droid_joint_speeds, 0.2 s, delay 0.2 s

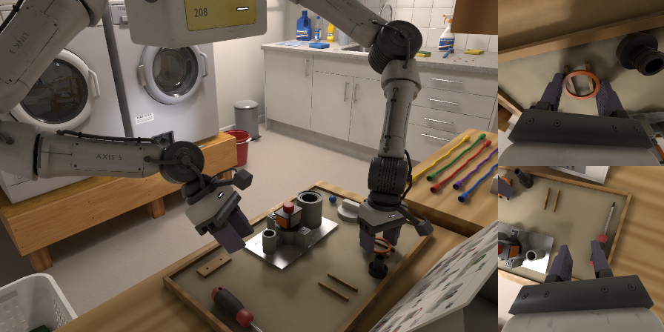R joints 11 57 -62 123 5 -49 -128, 348 -223 163, 55 25 -80, 42 -91 1, 34. L joints 61 15 -118 68 71 -48 -134, 471 100 34, 0 0 -100, -37 -93 0, 57. Torso joints 747. Base. Camera 761 -579 570, -65 62 -43, 70 71 -4

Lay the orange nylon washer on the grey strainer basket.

[0.00, 0.01, 0.00, 0.01, 0.00, -0.01, 0.00, 0.64, 0.26, 0.21, -0.17, 0.98, -0.38, -0.20, 0.93, 0.42, -0.004, 0.000, 0.000, 0.00]
